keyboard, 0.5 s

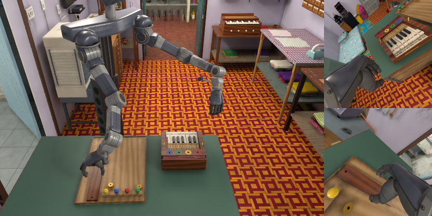R -338 998 886, 0 100 0, -100 0 -5, 64, tips 15 7 125, 23 86 125, 6 86 125, -10 41 66, -22 39 60. L 292 899 1282, -7 99 12, 3 -12 99, 20, tips 15 -29 124, 21 -64 125, 4 -64 126, -12 -65 122, -28 -67 109. Base. Camera 1890, 0 56 83, 100 0 0

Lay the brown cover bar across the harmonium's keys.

R> d1 f22 x1 L> x1
